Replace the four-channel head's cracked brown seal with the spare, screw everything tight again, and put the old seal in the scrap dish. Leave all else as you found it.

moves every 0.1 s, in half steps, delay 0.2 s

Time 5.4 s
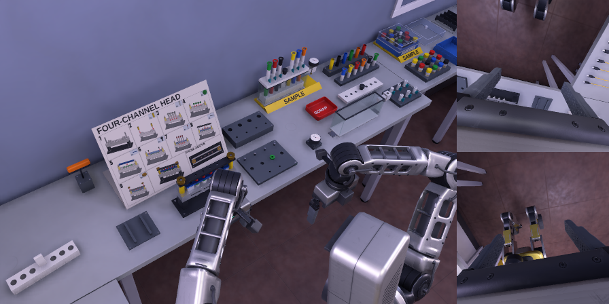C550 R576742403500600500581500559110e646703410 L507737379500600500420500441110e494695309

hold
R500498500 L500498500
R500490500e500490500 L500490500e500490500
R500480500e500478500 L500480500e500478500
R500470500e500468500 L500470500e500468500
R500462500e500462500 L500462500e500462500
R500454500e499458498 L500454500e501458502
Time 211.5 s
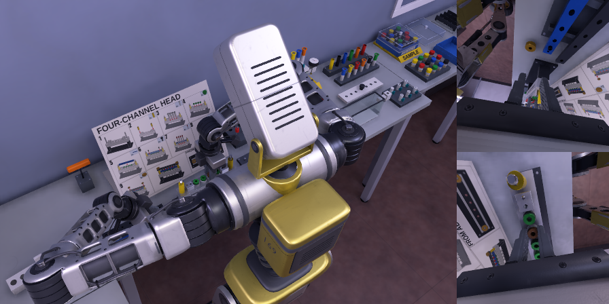C550 R495779459500600500557500418018e554703495 L461776419553574541438500579027e422704332

R500488500 L541480525526484472500
R500490500 L529488522516486484500
R500492500 L521494519510488492500
R500492500 L518496517508488496500
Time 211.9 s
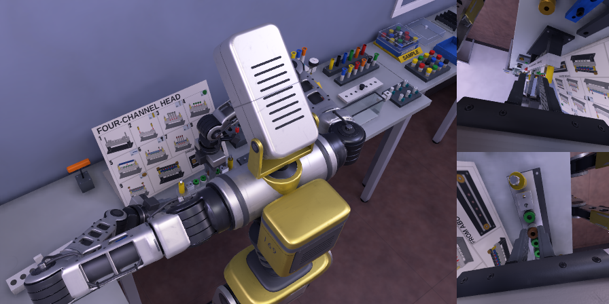C550 R495777459500600500557500418018e555702495 L471770424562547563429500570027e423705331

R500492500 L518498517505488496500
R500492500 L519500518505490496500
R500492500 L518498517506490494500
R500492500 L516498516506488494500
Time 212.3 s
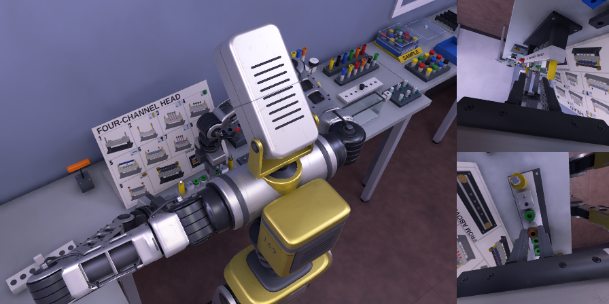C550 R495775459500600500557500418018e555701495 L475770428558540571423500563027e422708332

R500488500 L523500523505482496500
R500478500 L541504547508468496500
R500472500 L555506566511454495500e560632507
R500474500 L557506570509448497500e577642525
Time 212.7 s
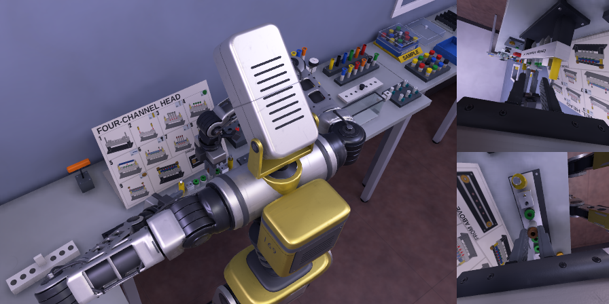C550 R495773459500600500557500418018e555699495 L481770434549535580415500552027e428724331

R500480500 L551502571509452497500e587632539
L539508565507464497500e579604548
L526512558503478499500e559572549
R500500500 L514512551502490501500
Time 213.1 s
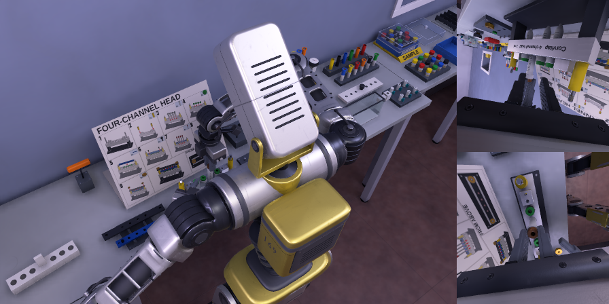C550 R495768459500600500557500418018e555697496 L491771447522527594403500522027e441746335

L507512543500496500500
L503510531
L503506521
L501502510500500500500
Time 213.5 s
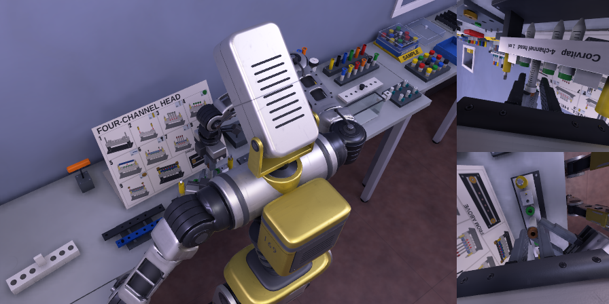C550 R495767459500600500557500418018e556697496 L495773459511526596401500511027e450758345

hold
hold
L500500500500500500473
hold
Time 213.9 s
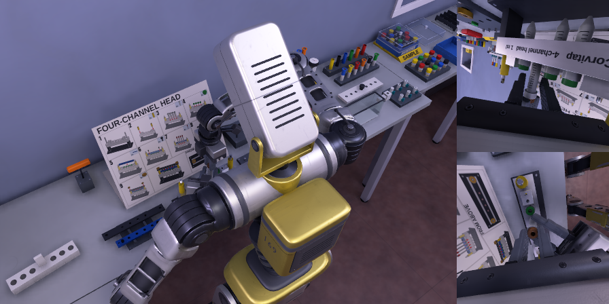C550 R495767459500600500557500418018e556697496 L496774461511526596401500511027e451759348

hold
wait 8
R500496500
R500488500
R500482500
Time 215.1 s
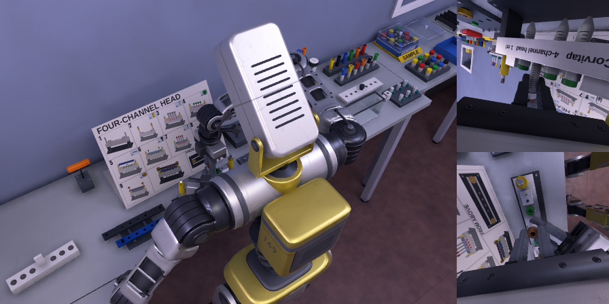C550 R495767459500600500557500418018e556696496 L496774461511526596401500511015e451759348

R498476499
R498472499
R498468499
R500472500
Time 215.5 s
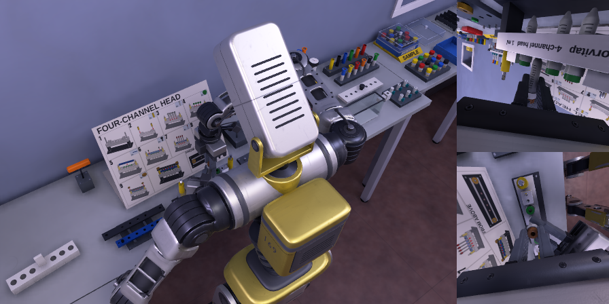C550 R495764459500600500557500418018e556695496 L496773461511525596401500511015e451759348

R502480501
R500482500
R500484500
R500490500
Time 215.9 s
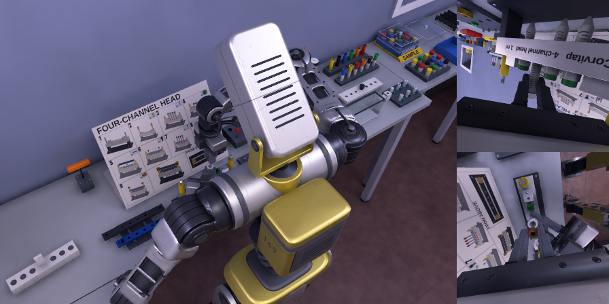C550 R495758459500600500557500418018e556692496 L496774461511526596401500511015e451759348

hold
R500500500
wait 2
R507500504
R517502511
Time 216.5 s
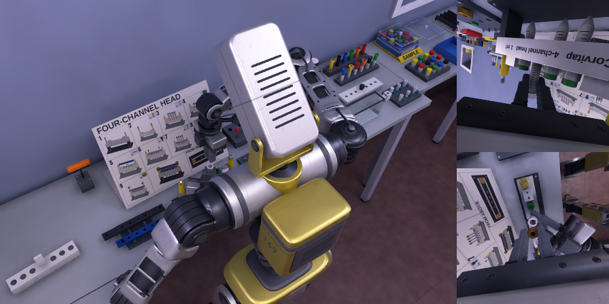C550 R495757459500600500557500418018e556691496 L496774461511526596401500511015e451759348

R532504524
R550506536
R569508549
R580510556
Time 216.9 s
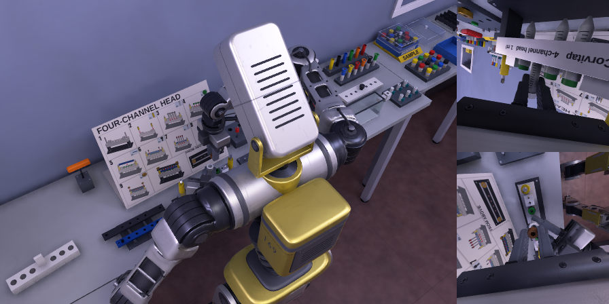C550 R499757462500600500557500418018e561691497 L496774461511526596401500511015e451759348

R583510559
R585510560
R584510561
R582512560
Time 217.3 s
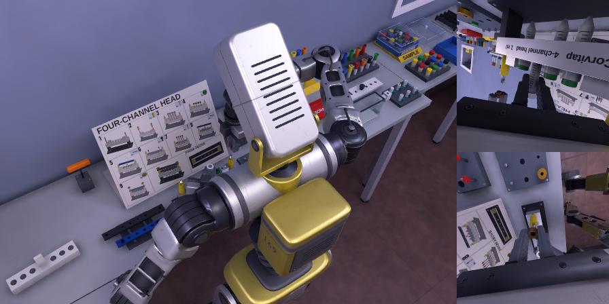C550 R516759473499600500557500418018e582693500 L496774461511526596401500511015e451759348

R577526554
R567544547e569512479
R549562535
R529576522
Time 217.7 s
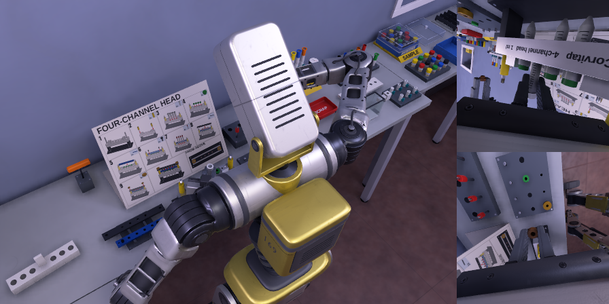C550 R534763486500600500557500418018e605695497 L496774461511526596401500511015e451759348

R512586511
R502586504
R500582500
R500576500
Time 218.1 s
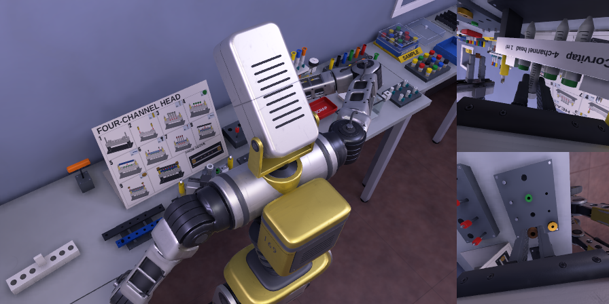C550 R542779491500600500557500418018e610701495 L496774461511526596401500511015e451759348

R498558499
R498538499
R500518500
R500506500
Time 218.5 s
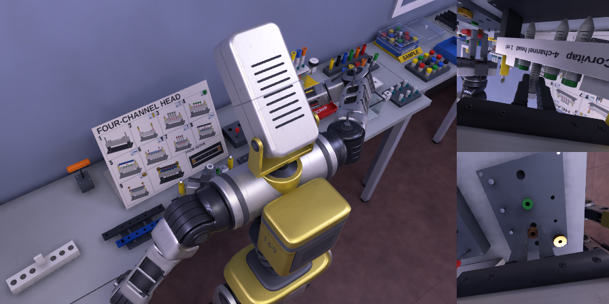C550 R542795491500600500557500418018e606708495 L496774461511526596401500511015e451759348

hold
hold
R500504500e496496502
R500510500
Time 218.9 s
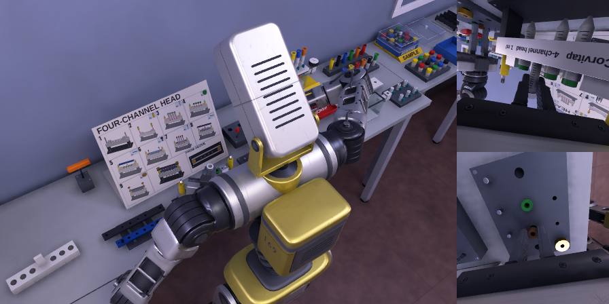C550 R542798491500600500557500418018e605709495 L496774461511526596401500511015e451759348

R500512500
R502512501
R500508500
hold
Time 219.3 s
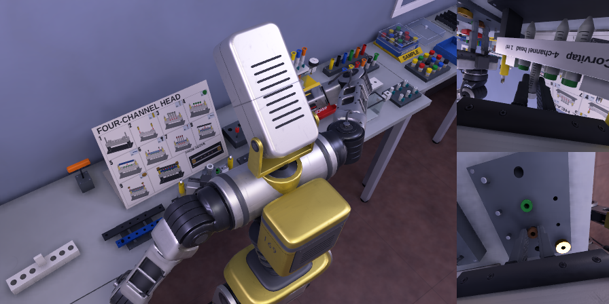C550 R542800491500600500557500418018e604709496 L496774461511526596401500511015e451759348

hold
hold
R500500500500502500512
hold
hold
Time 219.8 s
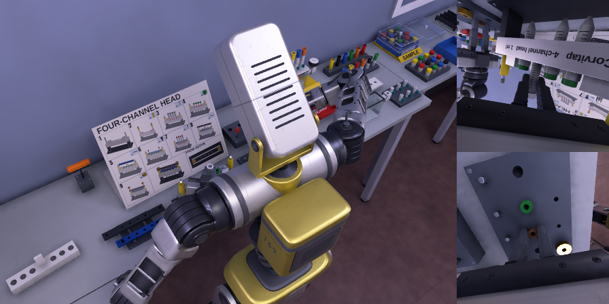C550 R542801491500600500557500418018e604710496 L496774461511526596401500511015e451759348

hold
R500496500
R500486500
R502476501
R505468503
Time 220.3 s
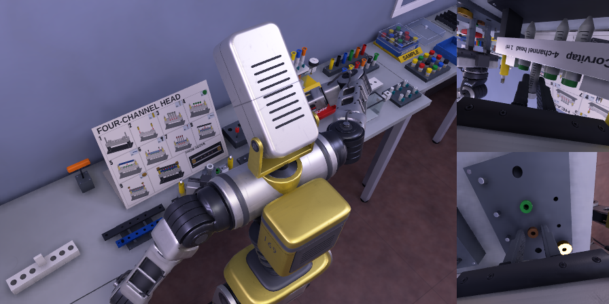C550 R542800491500600500556500417030e605709496 L496774461511526596401500511015e451759348

R512470511
R527482521
R535494526
R537504527
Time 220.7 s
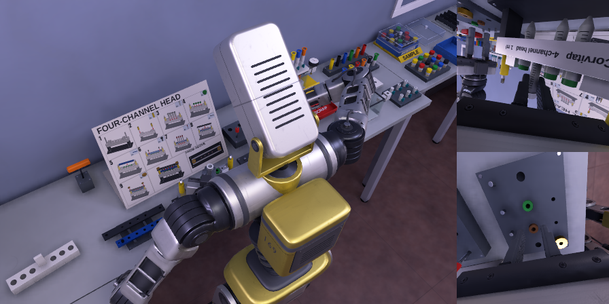C550 R544794492500600500556500417030e609706494 L496774461511526596401500511015e451759348

R530514520
R515528510
R505532503
R502528501
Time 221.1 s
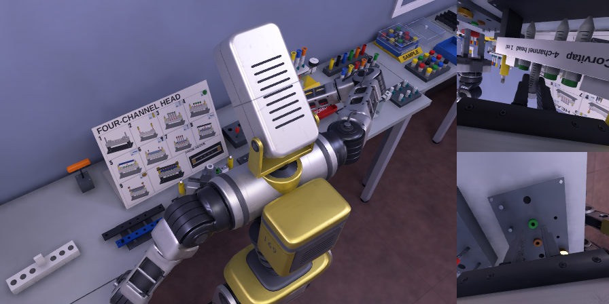C550 R551795497500600500556500417030e614706492 L496774461511526596401500511015e451759348

R500516500
R500506500
hold
hold
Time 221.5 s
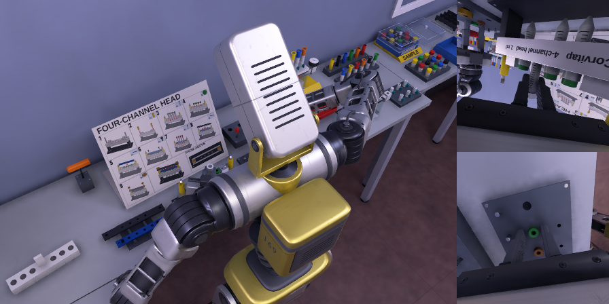C550 R551800498500600500556500417030e613708493 L496774461511526596401500511015e451759348

R500500500500500500470
hold
hold
hold
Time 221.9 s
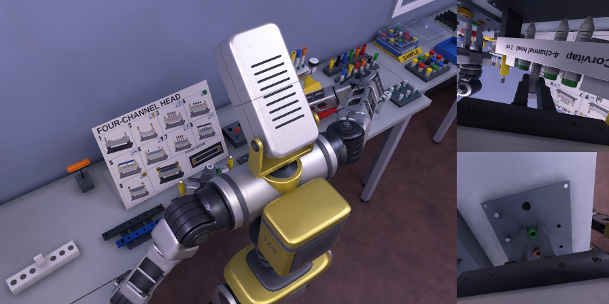C550 R551801497500600500556500417017e613708493 L496774461511526596401500511015e451759348

R499494502
R498484499
R498462499e511480498
R500438500e518472495
R500416500e524464492
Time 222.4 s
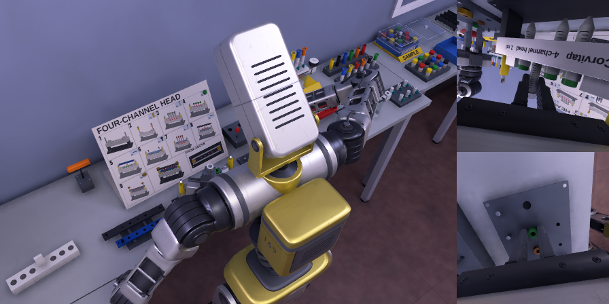C550 R551796497500600500556500417017e614706492 L496774461511526596401500511015e451759348

R500402500
R495396497
R485398487
R466414475
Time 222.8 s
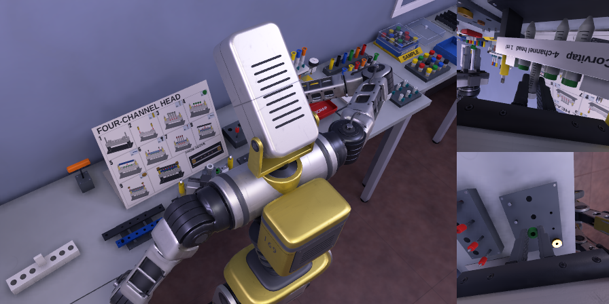C550 R551776497500600500556500417017e619699490 L496774461511526596401500511015e451759348

R445438460
R428462449e426478532
R417482441
R413496436
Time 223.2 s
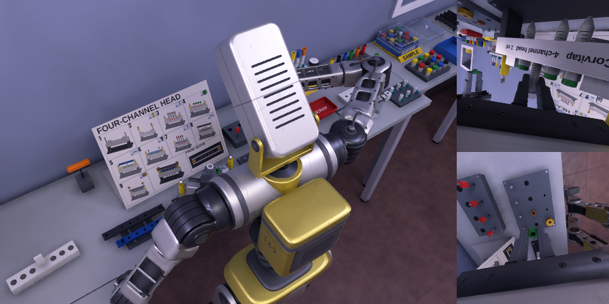C550 R542762491500600500556500417017e615695492 L496774461511526596401500511015e451759348

R413502436
R412502438
R412500438e387498503
R413500436e392494495
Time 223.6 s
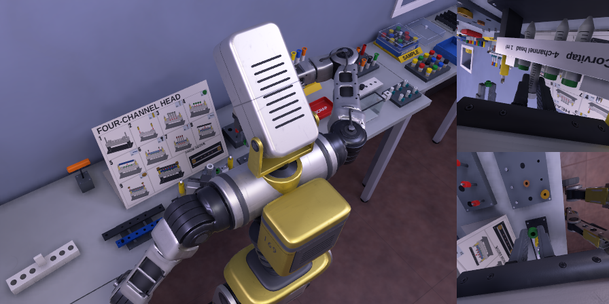C550 R522761478501600500556500417017e593693499 L496774461511526596401500511015e451759348

R413500439 Le501502498
R423502446
R440504457
R461510472
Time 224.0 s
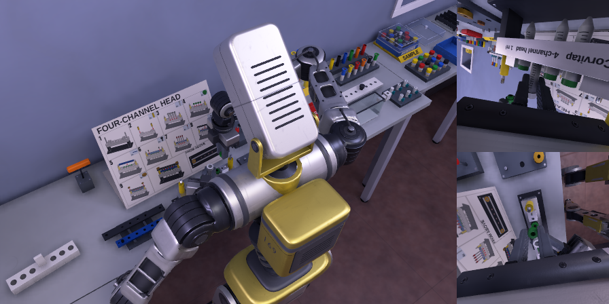C550 R503760464501600500556500417017e568692499 L496774461511526596401500511015e451760348

R480516487
R493518496
hold
hold
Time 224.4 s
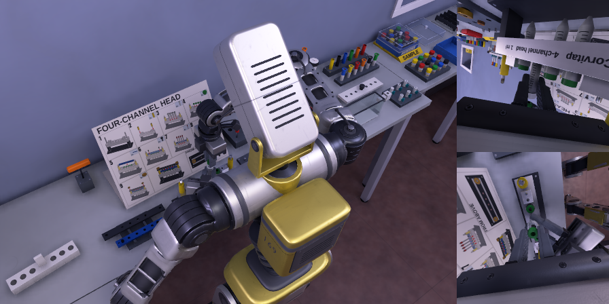C550 R495764459500600500556500417017e556695496 L496774461511526596401500511015e451759348

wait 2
R502506501
R502512501
R502514501
R500514500
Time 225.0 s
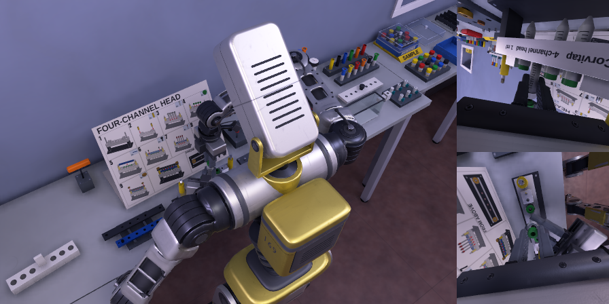C550 R495764459500600500556500417017e556695496 L496774461511526596401500511015e451759348

R500516500
R500518500
R501518498500498500500
R501518498
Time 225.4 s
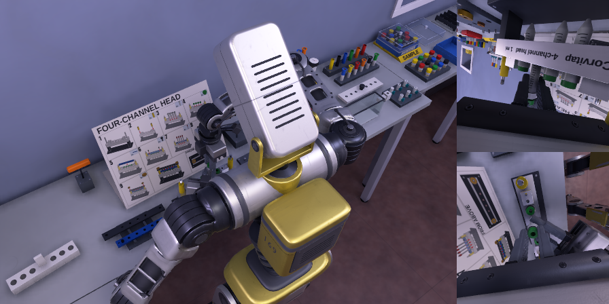C550 R495767459500600500556500417017e556697496 L496775461511527596401500511015e451759348

R501516498
hold
hold
R501510498 L500490500504500501511
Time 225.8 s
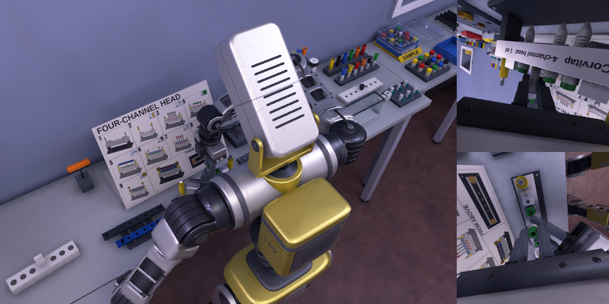C550 R495768459500600500557500418017e556697496 L496775461511527596401501511015e451759348

R501506498
R501502498 L499498497
R500494500 L499508497497500501500
hold
L499504497
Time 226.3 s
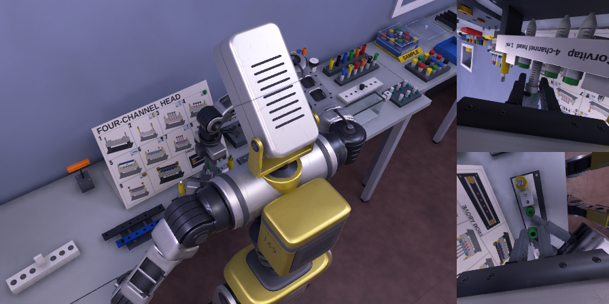C550 R495769459500600500557500418017e556697496 L496773461511525596401500511026e451759348

L498500489
L497496476500502500500
R500498500 L495490461500504500500
R500500500 L490486447500506500500
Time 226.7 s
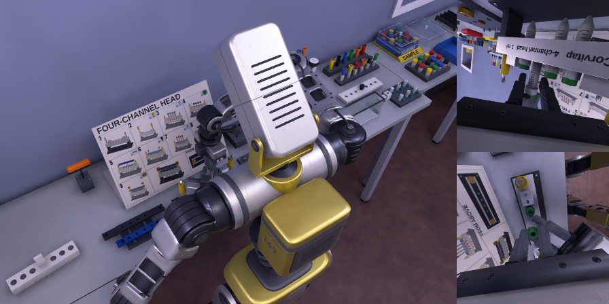C550 R496768459500600500557500418017e556697496 L496774460511526596401500511026e451759347

R500508500 L478488437497518501500
R500518500 L465490430494532501500
R498528499 L450490430493544503500
R498534499 L442492429491550503500
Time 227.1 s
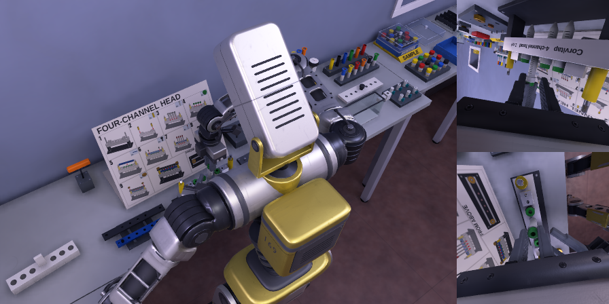C550 R496769459500600500557500418017e556698496 L493771449518527595402500519026e443750337

R500534500 L437496426487552505500
R500530500 L436500423484554509503e472392477
R500524500 L432506430475550519500e478408493
R500516500 L426516438464544531500
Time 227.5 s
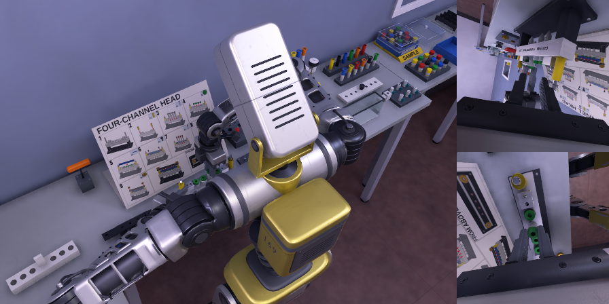C550 R495776459500600500557500418017e555701495 L480769434549535580415500552026e427720329

R500508500 L431522456460530541500
L440528471460516545500
R500502500500500500510 L443528481460510548505
L436532484456510555500
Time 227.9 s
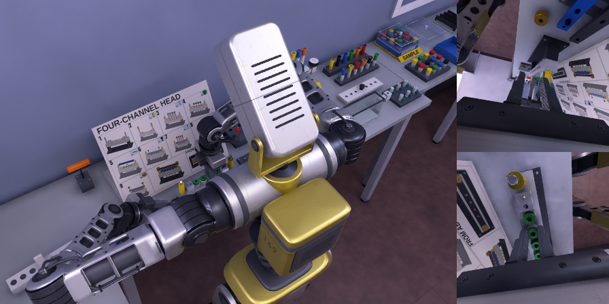C550 R495779459500600500557500418017e554703495 L463773420557567547437500577029e423705329

L426538484448508566500
L427542487450504567500
L443548491461502554500
L466550494475502534500
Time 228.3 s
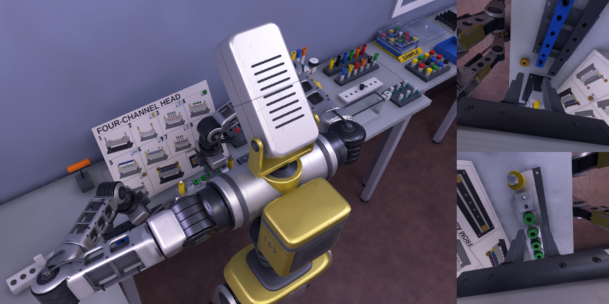C550 R495780459500600500557500418027e554704495 L451779416528594520442500581034e423716335

L486542495487502515500
R500496500 L498526499497502505500
R500488500 L503512499
R500482500
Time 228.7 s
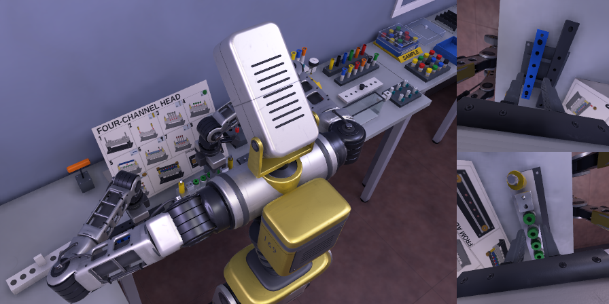C550 R495779459500600500557500418027e554703495 L442789415500600500443500582034e424728346

R500480500
R500484500
R500492500
R500498500500500500472
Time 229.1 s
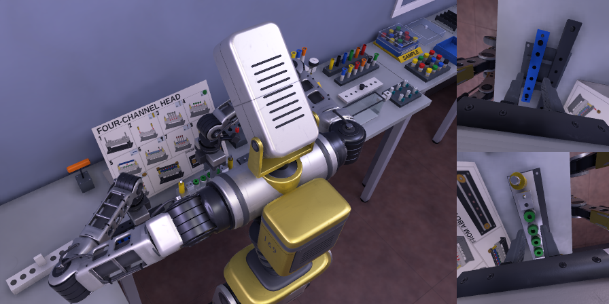C550 R495776459500600500557500418027e555702495 L442790415500600500443500582034e424728345

hold
hold
hold
R500502500
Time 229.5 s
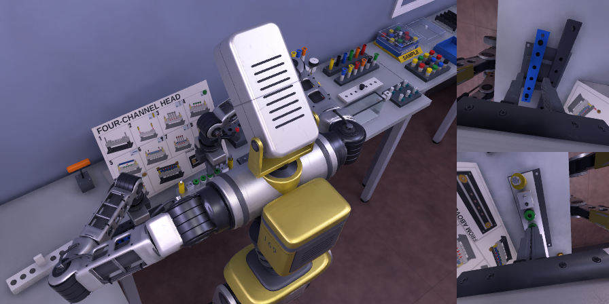C550 R495775459500600500557500418000e555701495 L442790415500600500443500582034e424728345

R500506500
R500512500
R500514500
R500514500
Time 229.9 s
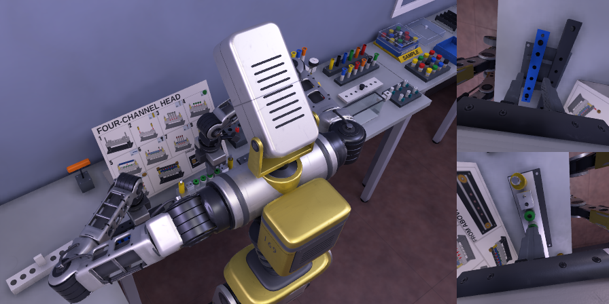C550 R495776459500600500557500418000e555702495 L442790415500600500443500582034e424728345

R500514500
R500516500
R500522500
R500524500
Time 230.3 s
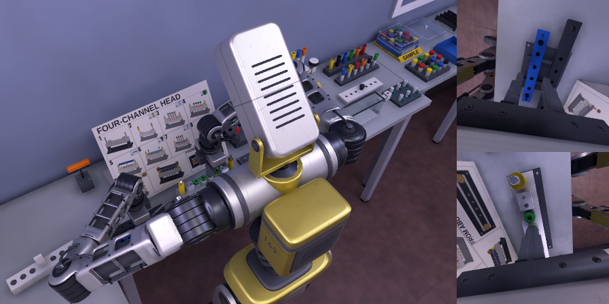C550 R495778459500600500557500418000e555703495 L442790415500600500443500582034e424728345

hold
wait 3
L495500504
hold
L498500503
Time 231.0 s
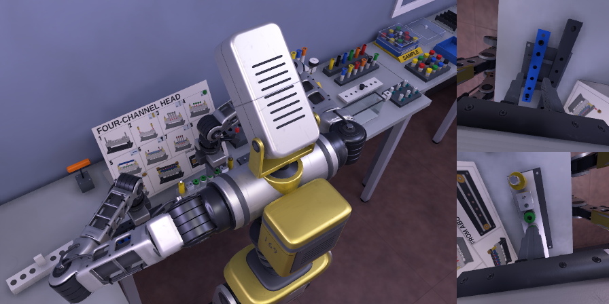C550 R495778459500600500557500418000e555703495 L442790415500600500443500582034e424729345

hold
hold
R500516500500500500510 L500510500
R500504500500500500514 L500524500
R502478497 L500538500
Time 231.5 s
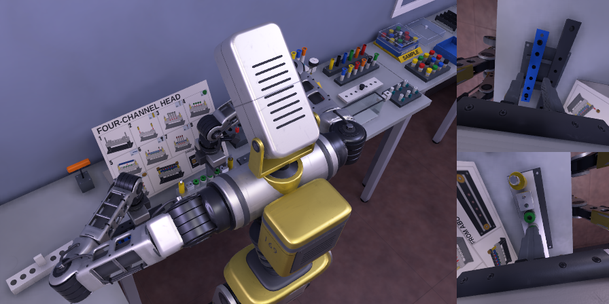C550 R495778459500600500557500418000e555703495 L442790415500600500443500582034e424729346

R502450497500500500510 L503546499
R501434498 L501540498
R500438500500500500503 L500528500
R500454500 L500514500
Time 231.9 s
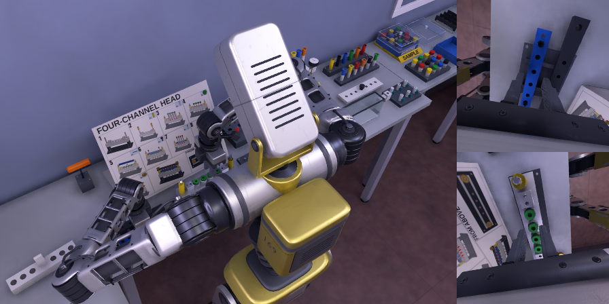C550 R495770459500600501557501418024e555698496 L442799415500600500443500582034e425732346

R500472500
R500488500
hold
hold
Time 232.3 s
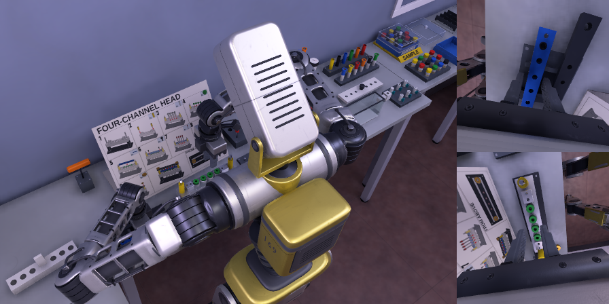C550 R495762459500600500557500418027e556694496 L442801415500600500443500582034e426733346

hold
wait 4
R509502508 L503500499500500500467
R518502520
R536502536
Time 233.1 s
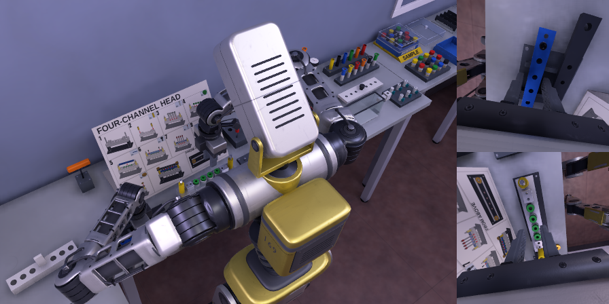C550 R495761459500600500557500418027e556694496 L442801415500600500443500582034e426733346

R552502552
R565504568
R574504576
R576504577e604494507 L500490500
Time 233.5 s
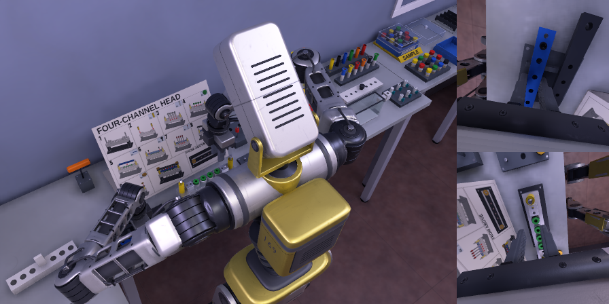C550 R505762468500600500557501418027e572694500 L442801415500600500443500582021e426733346

R577504576e598494498 L500476500
R577504576e595500492 L499456502
R576504577e594502486 L500436500
R574504579e583504481 L498426499
